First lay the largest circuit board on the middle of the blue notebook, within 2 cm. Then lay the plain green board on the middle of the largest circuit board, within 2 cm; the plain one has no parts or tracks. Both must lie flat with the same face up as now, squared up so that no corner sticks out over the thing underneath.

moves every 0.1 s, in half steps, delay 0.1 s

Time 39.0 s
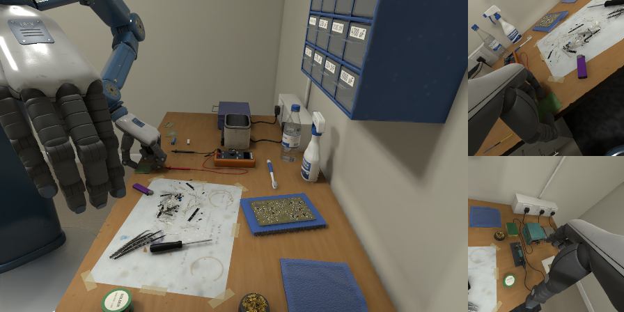C528 R448554340501600500570499429136t521485675i530648677m506649678r482650673l460647646e329542334 L426638478500600495401500511025t523466655i523401656m509438605r486443594l470445584e392536591

Lt500499499i500502499m500500497r500500497l500499498
Lm500501495r500500496l501500496
Lt500497500i500504500r500500496l501500496
Lm500500495r500500496l501499496
Lm500500496r500500496l500499497
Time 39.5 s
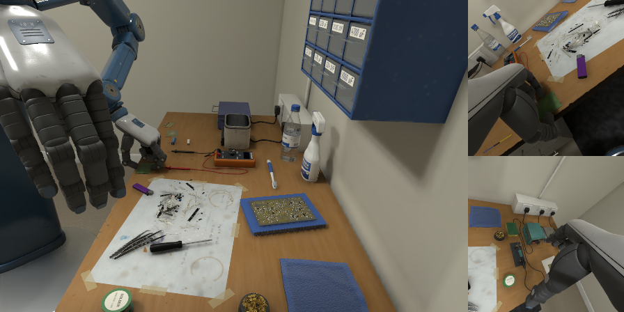C528 R448554340501600500570499429136t521485675i530648677m506649678r482650673l460647646e329542334 L426639478500600495401500511025t523466654i524401655m509439601r486443590l470444581e392536591

Lm500500496r500500496l500499497
Lm500499497r499499497l500499497
L498504502
L498500502m500499498r499498498
L500492500
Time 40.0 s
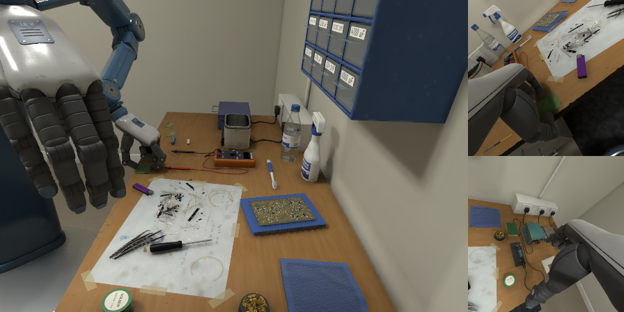C528 R448554340501600500570499429136t521485675i530648677m506649678r482650673l460647646e329542334 L425638479500600495401500511025t523466655i524401656m509438595r486442585l470442576e392536591

L504484500
L508472497
L515464492
L538458482500506500500e542486498
L561458469500512500500e570482493
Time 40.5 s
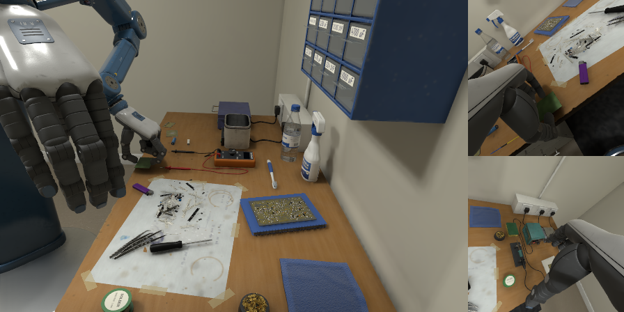C528 R448554340501600500570499429136t521485675i530648677m506649678r482650673l460647646e329542334 L427631477499600495401500512025t523466655i524402656m509438594r486441584l469442576e394534592

L582464459500522502500e593474486
L594470454498530502500e605464483
L599478451498536502500e609454480
L597484451500538500500e604452475
L599488451498536500500
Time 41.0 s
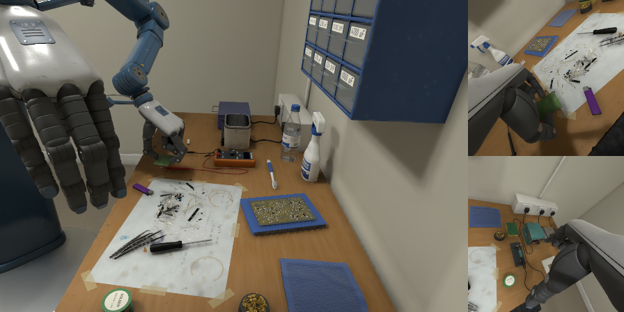C528 R448554340501600500570499429136t521485675i530648677m506649678r482650673l460647646e329542334 L449623466497600496407499536025t523466655i524402656m509438594r486441584l469442576e418527588

L599492451498536500500
L601496451498536500500
L601498451498536500500
L602502453496536500500e547494465
L602502453496536500500e526518465
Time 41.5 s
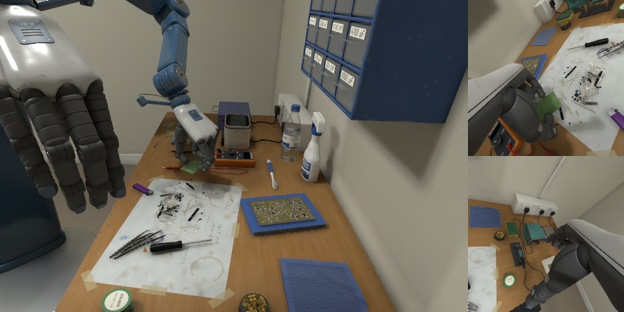C528 R448554340501600500570499429136t521485675i530648677m506649678r482650673l460647646e329542334 L474622453496600498424498565025t523466655i524402656m509438594r486441584l469442576e440517578

L598504453496534500500e518532460
L596504454496532500500e517536454
L590510456498532498500e517542448
L588512458498530498500e514548442
L586514459498530498500e517544434
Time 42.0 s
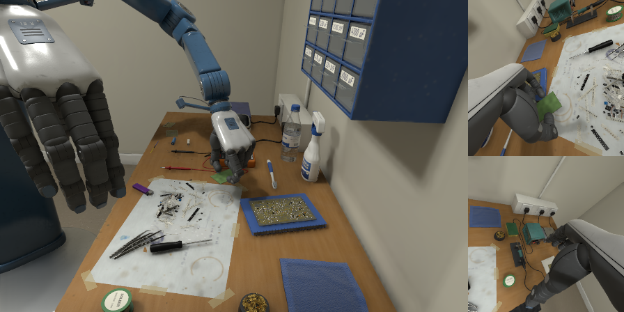C528 R448554340501600500570499429136t521485675i530648677m506649678r482650673l460647646e329542334 L497623441495600499448498585025t523466655i524402656m509438594r486441584l469442576e447524566

L588516456498530500500e528532427
L588518456498530500500e535528416
L594520456498532498500
L594522456498534498500
L590524456500532498500
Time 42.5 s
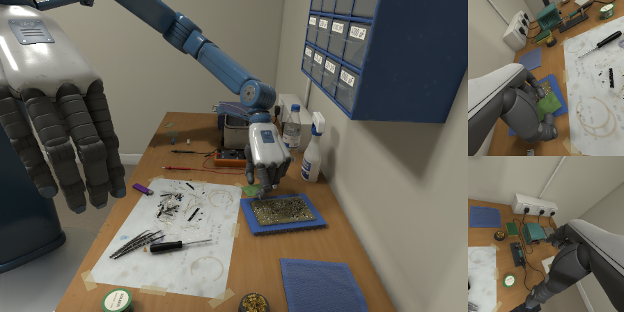C528 R448554340501600499570499429136t521485675i530648677m506649678r482650673l460647646e329542334 L520626430493600500475498597025t523466655i524402656m509438594r486441584l469442576e455533545

L576526460500528498500
L557524470500516496500
L538518482
L521512494502500496500
L508506501502500498500
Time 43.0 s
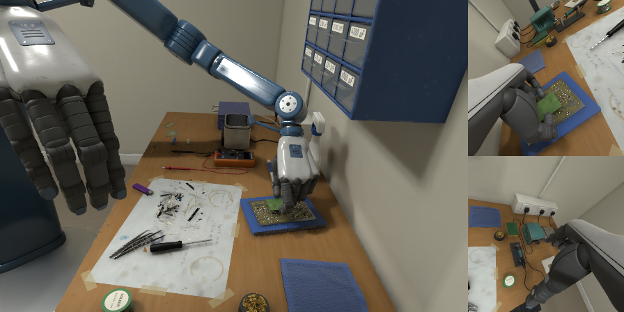C528 R448555340500600500570499429136t521485675i530648677m506649678r482650673l460647646e329542334 L536631421494600500492499600025t523466655i524402656m509438594r486441584l469442576e461538518

hold
hold
L502504500
L504508500500500498500
L504512498498500498500
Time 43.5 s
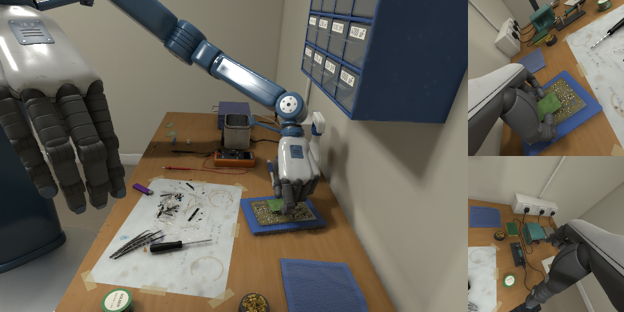C528 R448554340501600500570499429136t521485675i530648677m506649678r482650673l460647646e329542334 L536631421494600501492499600025t523466655i524402656m509438594r486441584l469442576e461538516

L504514500498500498500
L502514500
L502510500
L502510500
L502508502
